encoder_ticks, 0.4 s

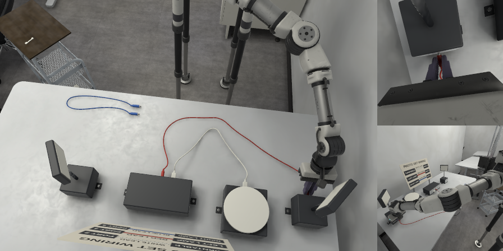R joints -65 81 111 49 -106 -45 19, 830 429 49, 42 1 -91, 1 -100 0, 10. Torso joints 687. Base. Camera 1147 14 1089, -45 -5 -89, -13 99 1
1314,2974,3314,2607,843,1541,2267,10,687,0,0,2048

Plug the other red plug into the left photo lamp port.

1352,2962,3297,2544,832,1517,2293,0,687,0,0,2048
